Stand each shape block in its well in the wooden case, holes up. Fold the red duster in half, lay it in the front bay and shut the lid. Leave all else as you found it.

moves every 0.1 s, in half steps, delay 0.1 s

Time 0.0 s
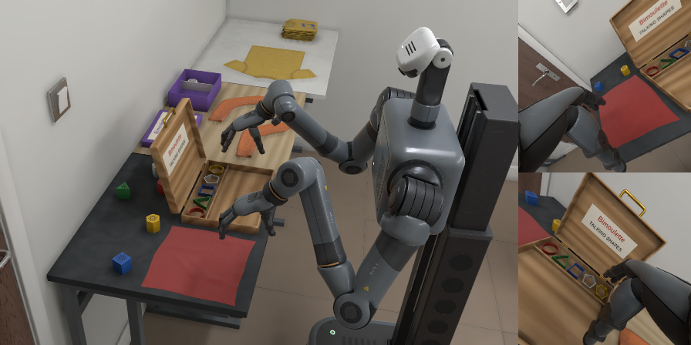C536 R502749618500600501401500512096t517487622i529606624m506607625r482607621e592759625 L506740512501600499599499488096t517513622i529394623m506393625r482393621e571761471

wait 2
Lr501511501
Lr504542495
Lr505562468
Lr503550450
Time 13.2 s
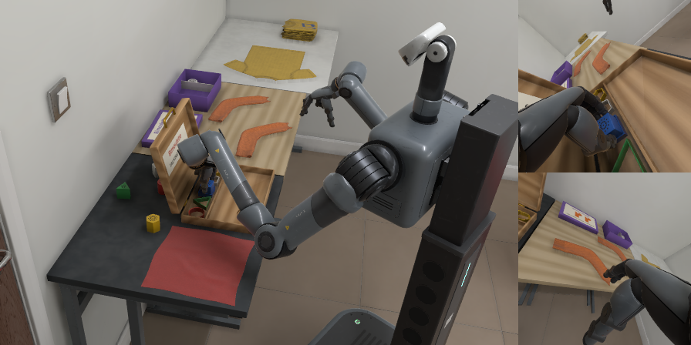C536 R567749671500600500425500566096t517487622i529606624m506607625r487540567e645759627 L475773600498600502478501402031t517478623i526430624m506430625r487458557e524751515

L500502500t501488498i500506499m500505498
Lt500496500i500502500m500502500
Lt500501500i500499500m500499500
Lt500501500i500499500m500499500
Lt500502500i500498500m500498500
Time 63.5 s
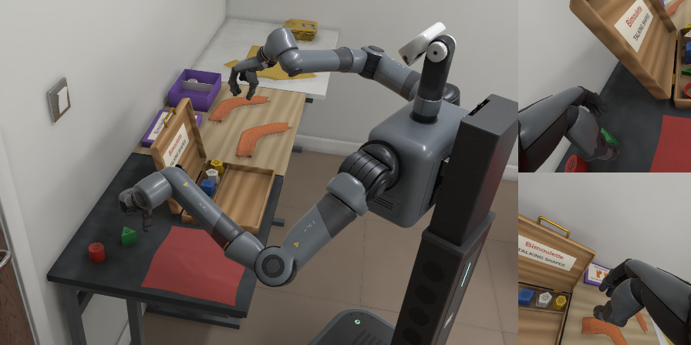C536 R500707632495600503417494555027t517525624i525569625m506568624r487541567e601689656 L428763544494599509558510419063t516493623i527414625m506413625r487460567e522740480

L467510491498516500500
L488506495498508500500
hold
hold
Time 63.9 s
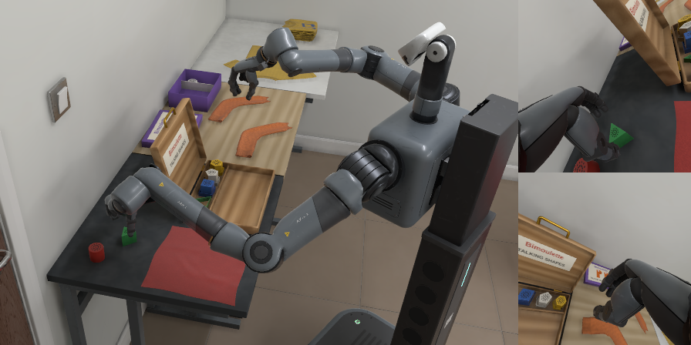C536 R500707632495600503417494555027t517525624i525569625m506568624r487541567e601689656 L422765542496600508550509414063t516493623i527414625m506413625r487460567e515734485

hold
L502518500
L504536500500498500500t500497500i500503500m500503500
L502540500t501494500i500502500m500502500
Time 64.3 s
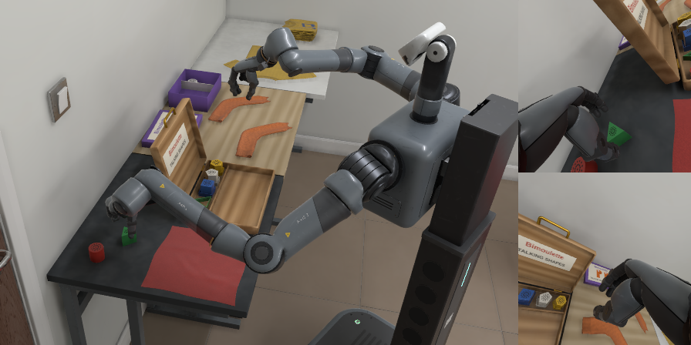C536 R500707632495600503417494555027t517525624i525569625m506568624r487541567e601689656 L422768542496600508550509414063t516493623i527414625m506413625r487460567e515735485

L500534502t500498500i500502500m500502500
L500520502
Lt500501500
hold
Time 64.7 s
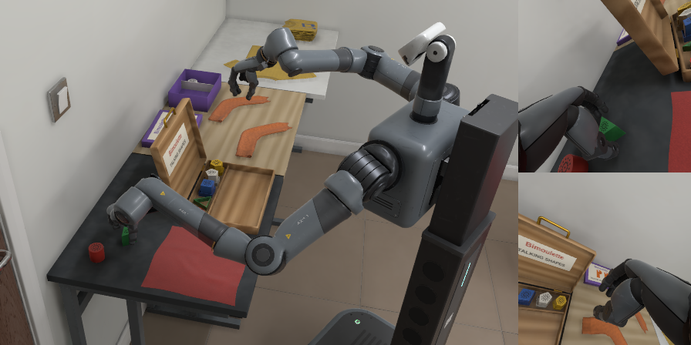C536 R500707632495600503417494555027t517525624i525569625m506568624r487541567e601689656 L422773543496600508550509414058t517490623i527416625m506416625r487460567e516737486

Lt500497500i500503500m500503500
Lt500495500i500505500m500505500
Lt500495500i500505500m500505500
Lt500496500i500505500m500505500
Lt500496500i500505500m500505500
Lt500496500i500505500m500505500
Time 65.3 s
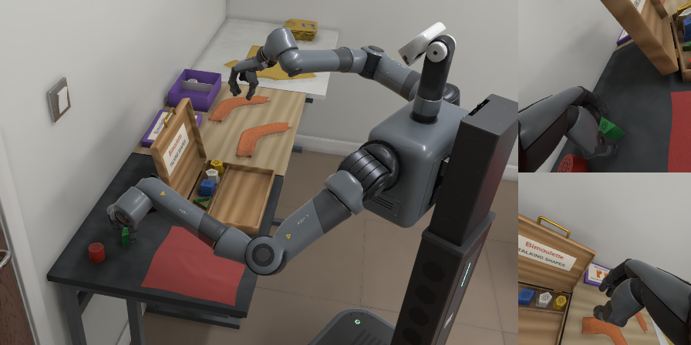C536 R500707632495600503417495555027t517525624i525569625m506568624r487541567e601689656 L422773543496600508550509414046t517484623i526423625m506422625r487460567e517737486

Lt500496500i500505500m500505500
Lt500496500i500505500m500505500
Lt500496500i500505500m500505500
Lt500496500i500505500m500505500
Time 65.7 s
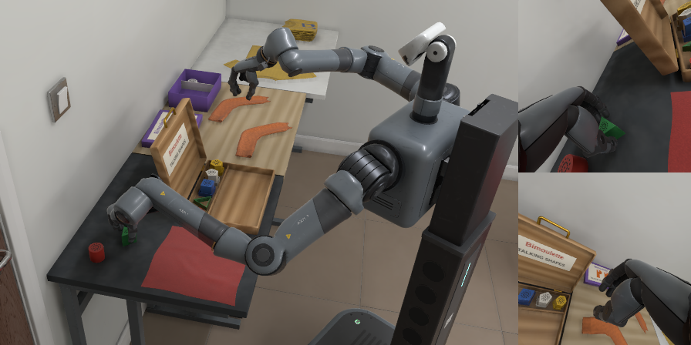C536 R500707632495600503417495555027t517525624i525569625m506568624r487541567e601689656 L422773543496600508550509414036t517480623i526428625m506428625r487460567e517737486

Lt500496500i500505500m500505500
Lt500496500i500505500m500506500
Lt500496500i500505500m500506500
Lt500501500i500501500m500506500
